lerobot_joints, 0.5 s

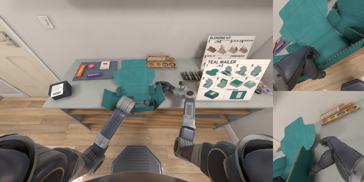R joints 21 19 0 77 64 -69 5, 565 -162 55, 9 91 -40, 99 -13 -8, 96, tips 16 -14 122, 21 106 124, 4 106 126, -13 106 122, -28 101 104. L joints -15 10 -21 109 -14 -91 37, 413 26 19, -8 -6 -99, -100 -5 8, 62, tips 15 -7 124, 21 -84 125, 4 -84 124, -12 -77 122, -27 -79 109. Torso joints 553. Base. Head 0 52. Camera 106 -2 608, 61 0 -79, 0 -100 0
{"right_j1.pos": 20.6, "right_j2.pos": 18.9, "right_j3.pos": -0.4, "right_j4.pos": 77.0, "right_j5.pos": 64.2, "right_j6.pos": -68.8, "right_j7.pos": 4.9, "right_grip.pos": 100, "right_thumb_x.pos": 15.8, "right_thumb_y.pos": -14.2, "right_thumb_z.pos": 122.4, "right_index_x.pos": 21.3, "right_index_y.pos": 105.7, "right_index_z.pos": 123.9, "right_middle_x.pos": 4.3, "right_middle_y.pos": 106.1, "right_middle_z.pos": 125.6, "right_ring_x.pos": -13.0, "right_ring_y.pos": 106.5, "right_ring_z.pos": 121.9, "right_little_x.pos": -27.5, "right_little_y.pos": 100.8, "right_little_z.pos": 104.2, "left_j1.pos": -15.5, "left_j2.pos": 10.2, "left_j3.pos": -21.0, "left_j4.pos": 108.7, "left_j5.pos": -14.2, "left_j6.pos": -90.9, "left_j7.pos": 37.5, "left_grip.pos": 64, "left_thumb_x.pos": 15.3, "left_thumb_y.pos": -7.2, "left_thumb_z.pos": 124.1, "left_index_x.pos": 21.0, "left_index_y.pos": -83.8, "left_index_z.pos": 124.8, "left_middle_x.pos": 4.1, "left_middle_y.pos": -83.8, "left_middle_z.pos": 123.7, "left_ring_x.pos": -12.2, "left_ring_y.pos": -77.1, "left_ring_z.pos": 121.9, "left_little_x.pos": -27.4, "left_little_y.pos": -79.5, "left_little_z.pos": 109.2, "t1.pos": 553.3, "forward.pos": 0.0, "left.pos": 0.0, "turn_left.pos": 0.0, "pan.pos": 0.0, "tilt.pos": 52.0}

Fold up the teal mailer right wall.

{"right_j1.pos": 20.3, "right_j2.pos": 20.4, "right_j3.pos": -0.9, "right_j4.pos": 75.2, "right_j5.pos": 64.1, "right_j6.pos": -69.5, "right_j7.pos": 4.9, "right_grip.pos": 100, "right_thumb_x.pos": 16.4, "right_thumb_y.pos": -11.3, "right_thumb_z.pos": 123.3, "right_index_x.pos": 21.2, "right_index_y.pos": 105.2, "right_index_z.pos": 124.4, "right_middle_x.pos": 4.5, "right_middle_y.pos": 105.8, "right_middle_z.pos": 125.5, "right_ring_x.pos": -12.9, "right_ring_y.pos": 106.4, "right_ring_z.pos": 122.0, "right_little_x.pos": -28.2, "right_little_y.pos": 103.7, "right_little_z.pos": 102.2, "left_j1.pos": -15.2, "left_j2.pos": 10.0, "left_j3.pos": -20.6, "left_j4.pos": 107.5, "left_j5.pos": -12.6, "left_j6.pos": -91.6, "left_j7.pos": 37.4, "left_grip.pos": 61, "left_thumb_x.pos": 15.1, "left_thumb_y.pos": -9.3, "left_thumb_z.pos": 124.3, "left_index_x.pos": 20.8, "left_index_y.pos": -83.0, "left_index_z.pos": 125.1, "left_middle_x.pos": 4.1, "left_middle_y.pos": -80.0, "left_middle_z.pos": 125.0, "left_ring_x.pos": -12.2, "left_ring_y.pos": -76.9, "left_ring_z.pos": 121.8, "left_little_x.pos": -27.3, "left_little_y.pos": -79.6, "left_little_z.pos": 109.1, "t1.pos": 552.6, "forward.pos": 0.0, "left.pos": 0.1, "turn_left.pos": 0.0, "pan.pos": -0.1, "tilt.pos": 52.0}
